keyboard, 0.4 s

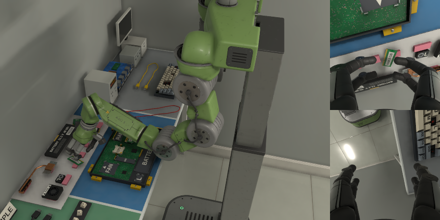R 245 1000 1728, 0 100 0, -87 0 49, 126, tips 18 -74 147, 18 74 147, -18 74 147, -18 -74 147. L -324 1062 1071, -31 95 -1, -46 -16 -87, 34, tips 18 25 130, 18 -25 131, -18 -25 131, -18 25 131. Base. Camera 1109, 1 62 79, 100 -2 0

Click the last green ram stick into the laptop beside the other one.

L> a16 f10 s7 e7 x1
